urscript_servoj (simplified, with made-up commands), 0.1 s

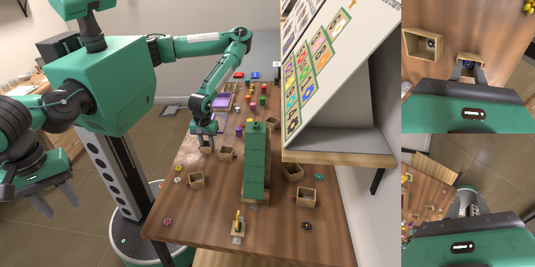R joints 37 116 -23 127 -64 90 -116, 333 -483 317, 0 0 -100, -65 -76 0, 41. L joints 88 30 -113 129 73 -72 20, 374 86 24, 0 0 -100, -99 -15 0, 29. Torso joints 608. Base. Camera 781 -629 697, -41 69 -59, 90 41 -14
right: servoj([0.6397, 2.0306, -0.3977, 2.2115, -1.1084, 1.5743, -2.0281])
right: rq_move(161)
left: servoj([1.5434, 0.5247, -1.9774, 2.2527, 1.2715, -1.2628, 0.3570])
left: rq_move(188)
set_torso([0.608])
set_base([0.000, 0.000, 0.0000])

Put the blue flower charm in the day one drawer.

right: servoj([0.6393, 2.0305, -0.3968, 2.2113, -1.1080, 1.5748, -2.0278])
left: servoj([1.5419, 0.5252, -1.9792, 2.2515, 1.2703, -1.2622, 0.3559])
left: rq_move(202)
set_base([0.000, 0.000, 0.0001])
